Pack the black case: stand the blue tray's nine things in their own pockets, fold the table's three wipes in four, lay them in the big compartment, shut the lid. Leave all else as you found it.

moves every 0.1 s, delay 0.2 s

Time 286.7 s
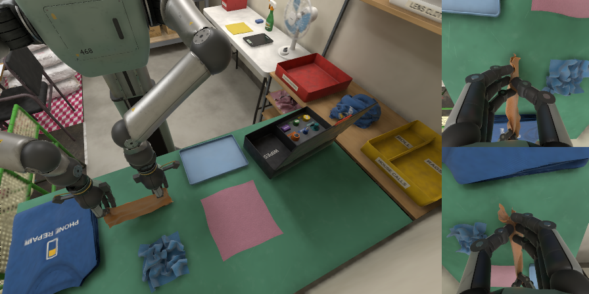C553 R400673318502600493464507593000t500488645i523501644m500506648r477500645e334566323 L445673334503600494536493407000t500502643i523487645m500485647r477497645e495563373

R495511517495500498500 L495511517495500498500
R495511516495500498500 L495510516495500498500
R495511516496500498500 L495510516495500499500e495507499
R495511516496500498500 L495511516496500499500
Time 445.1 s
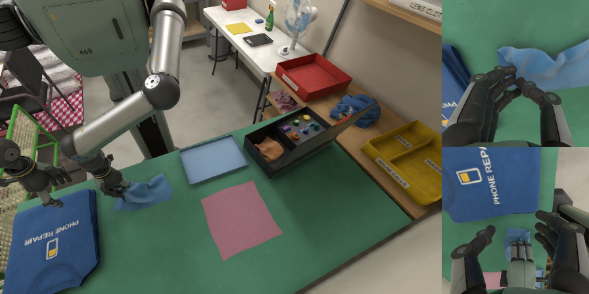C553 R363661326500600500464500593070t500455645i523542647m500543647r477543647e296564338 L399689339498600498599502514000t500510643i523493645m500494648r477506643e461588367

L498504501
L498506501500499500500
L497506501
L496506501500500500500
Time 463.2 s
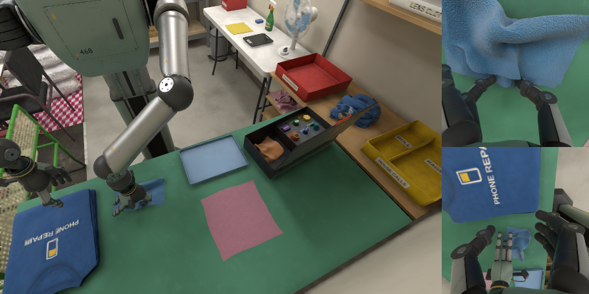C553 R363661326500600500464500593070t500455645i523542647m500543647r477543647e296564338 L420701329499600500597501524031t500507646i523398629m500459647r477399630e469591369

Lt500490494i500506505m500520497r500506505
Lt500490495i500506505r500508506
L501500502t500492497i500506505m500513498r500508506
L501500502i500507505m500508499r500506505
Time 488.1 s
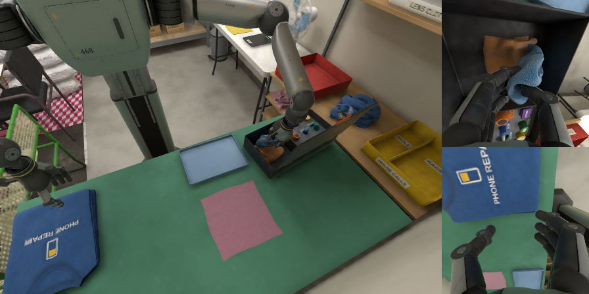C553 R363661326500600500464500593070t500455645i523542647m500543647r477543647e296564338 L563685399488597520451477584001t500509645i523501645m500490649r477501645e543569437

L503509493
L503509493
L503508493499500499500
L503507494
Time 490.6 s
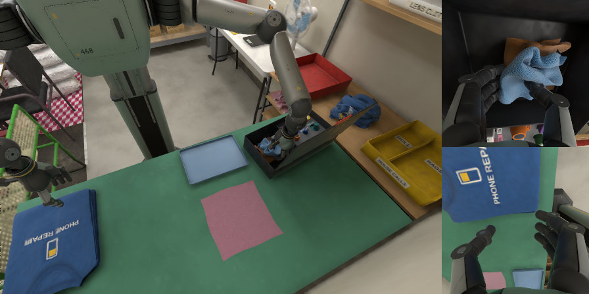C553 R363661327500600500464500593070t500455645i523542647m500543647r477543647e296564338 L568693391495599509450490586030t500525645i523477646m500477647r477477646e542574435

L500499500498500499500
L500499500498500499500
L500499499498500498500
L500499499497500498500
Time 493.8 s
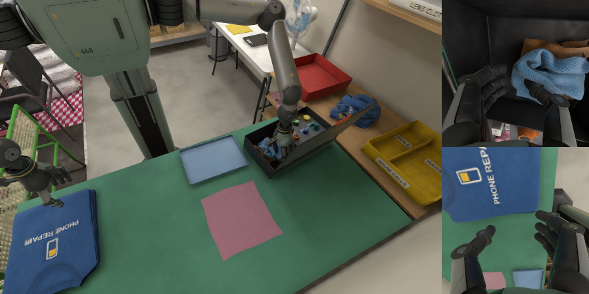C553 R363661326500600500464500593070t500455645i523542647m500543647r477543647e296564338 L571692387510598484450519585030t500525645i523477646m500477647r477477646e544572452

hold
hold
hold
hold
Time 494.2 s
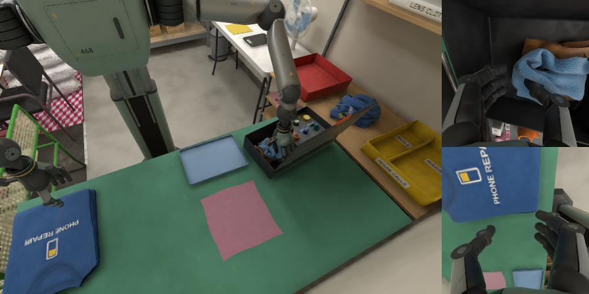C553 R363661326500600500464500593070t500455645i523542647m500543647r477543647e296564338 L571692387511598482450521584030t500525645i523477646m500477647r477477646e544572453

hold
L499499502
L500499504
L500499506
L499499507
L499499507
L500499506
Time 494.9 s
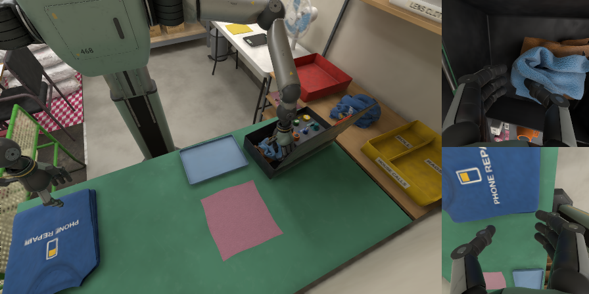C553 R363661326500600500464500593070t500455645i523542647m500543647r477543647e296564338 L571692388511598482450521584030t500525645i523477646m500477647r477477646e544572454

L500499506
L499499506
L499498506
L499498506
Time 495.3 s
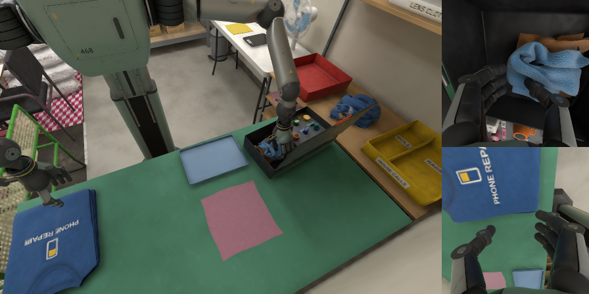C553 R363661327500600500464500593070t500455645i523542647m500543647r477543647e296564338 L571693391511598482450521584030t500525645i523477646m500477647r477477646e544572456

L498499506499500500500
L498499506
L498499506
L498499506
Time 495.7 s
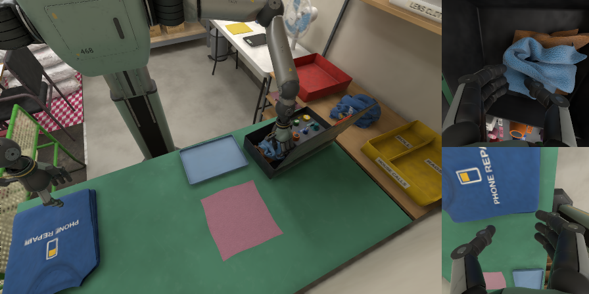C553 R363661326500600500464500593070t500455645i523542647m500543647r477543647e296564338 L571692393511598482450521584030t500525645i523477646m500477647r477477646e543572459

L498499507
L498498507
L497498506
L497499506
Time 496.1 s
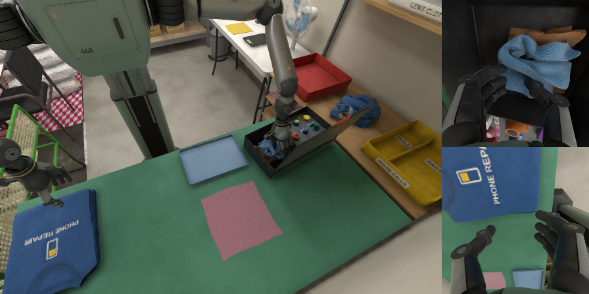C553 R363661326500600500464500593070t500455645i523542647m500543647r477543647e296564338 L570692396511598482450521584030t500525645i523477646m500477647r477477646e543571462

L497499506
L496499505
L495499502
L494499501
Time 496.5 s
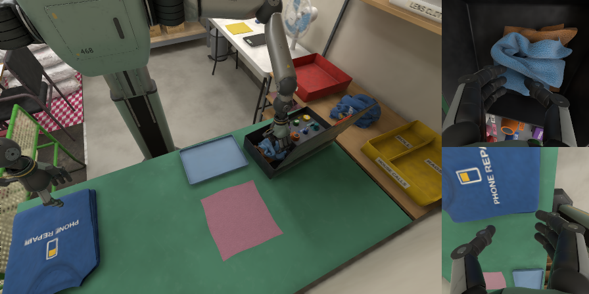C553 R363661327500600500464500593070t500455645i523542647m500543647r477543647e296564338 L569692398511598482450521584030t500525645i523477646m500477647r477477646e543571464

L494499500
L494498499
L494498498
L494498498
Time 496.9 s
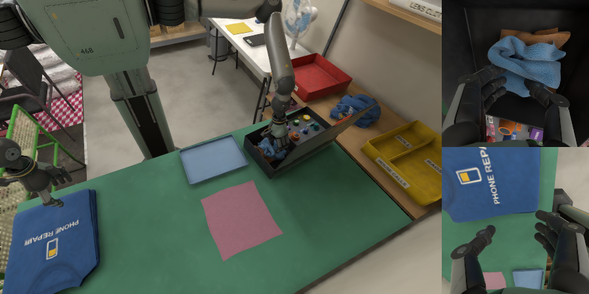C553 R363661326500600500464500593070t500455645i523542647m500543647r477543647e296564338 L567692398511598482450521584030t500525645i523477646m500477647r477477646e543571465

L494499498
L494499498
L494499498
L494498498
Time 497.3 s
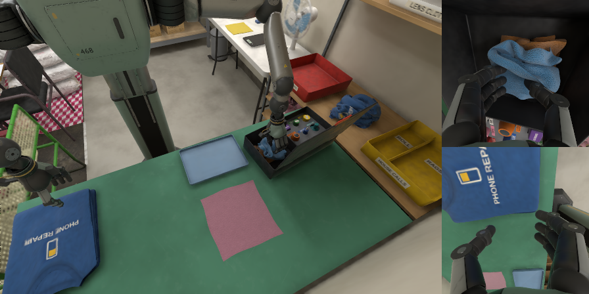C553 R363661327500600500464500593070t500455645i523542647m500543647r477543647e296564338 L565692397511598482450521584030t500525645i523477646m500477647r477477646e543571464

L494498498
L494499497
L494499497
L494498498
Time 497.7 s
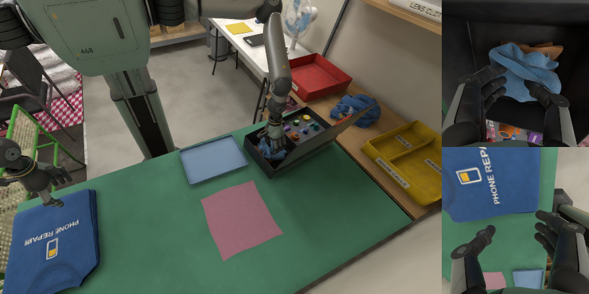C553 R363661326500600500464500593070t500455645i523542647m500543647r477543647e296564338 L563692396511598482450521584030t500525645i523477646m500477647r477477646e543571464

L494498498
L494498498
L494498498
L495498498
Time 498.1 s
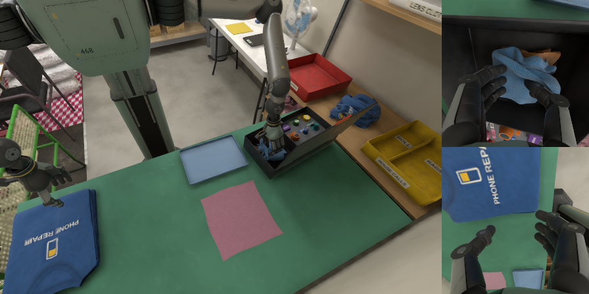C553 R363661326500600500464500593070t500455645i523542647m500543647r477543647e296564338 L561692395511598482450521584030t500525645i523477646m500477647r477477646e543571463

L495498498
L494498498
L494498498
L494498498
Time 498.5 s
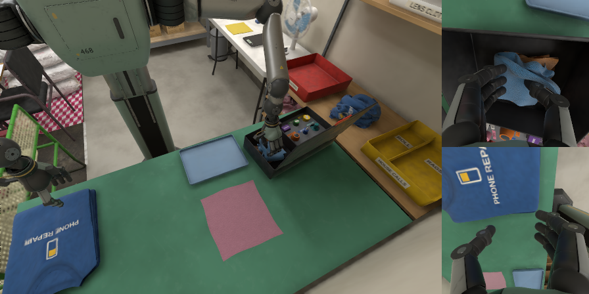C553 R363661326500600500464500593070t500455645i523542647m500543647r477543647e296564338 L559691393511598482450521584030t500525645i523477646m500477647r477477646e543571462

L495498498
L495498498
L494498497
L494498497
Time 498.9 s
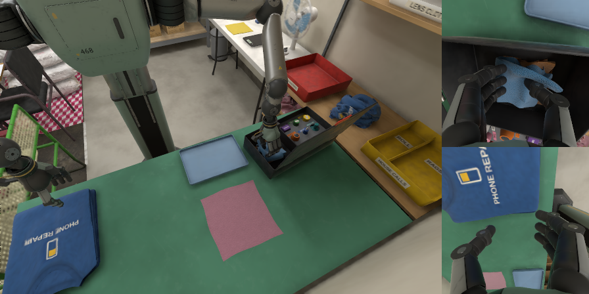C553 R363661326500600500464500593070t500455645i523542647m500543647r477543647e296564338 L556691392511598482450521584030t500525645i523477646m500477647r477477646e543571462

L494498497
L495498498
L495498498
L495498498
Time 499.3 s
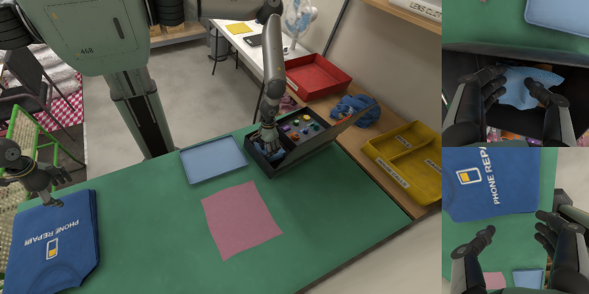C553 R363661326500600500464500593070t500455645i523542647m500543647r477543647e296564338 L554690390511598482450521584030t500525645i523477646m500477647r477477646e543571461

hold
hold
L499499501
hold
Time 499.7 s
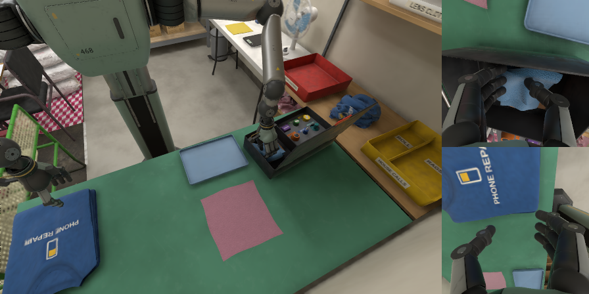C553 R363661326500600500464500593070t500455645i523542647m500543647r477543647e296564338 L553690389511598482450521584030t500525645i523477646m500477647r477477646e543571460

hold
L499494501501500500500t500504500i500497500m500497500r500497500
L500487501502500501500t500507500i500493500m500493500r500493500
L500481500503500501500t500510500i500490500m500490500r500490500
L500478500504500502500t500509500m500491500
L502476502504500502500t500506500
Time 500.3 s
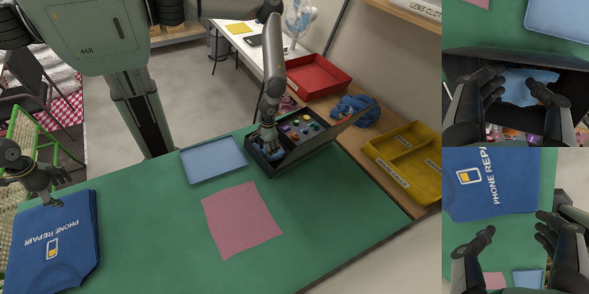C553 R363661326500600500464500593070t500455645i523542647m500543647r477543647e296564338 L553687390510598484450519585038t500528645i523473646m500473647r477473646e543571461

L504476503504500502500e501493498
L506477504505500502500m500499500e501492496
L508478505505499502500
L509478506505500503500
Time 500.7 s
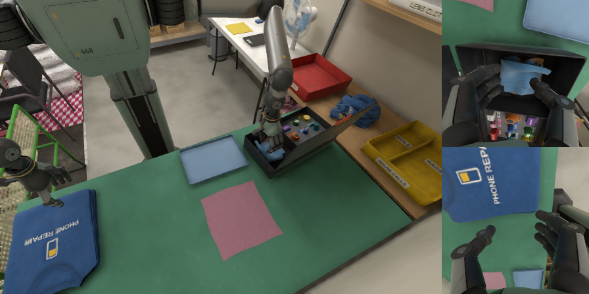C553 R363661327500600500464500593070t500455645i523542647m500543647r477543647e296564338 L555675391506599490450511586051t500535645i523467646m500466647r477467646e543567462

L509479506505500503500
L508481506505500502500
L506482504504500502500
L505486504
